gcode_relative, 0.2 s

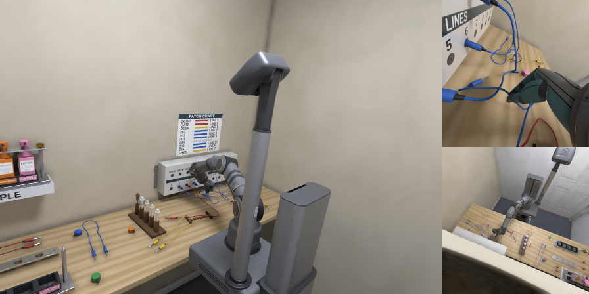R 582 -266 80, 24 -13 -96, -44 -90 1, 0, tips 12 35 106, 14 44 106, 6 37 53. Base. Camera -471 729 777, 68 -69 -26, -68 -72 11

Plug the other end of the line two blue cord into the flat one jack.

G91 G1 X-4.2 Y-1.1 Z30.9 A-1.9 B-0.9 C-0.5 S0.4
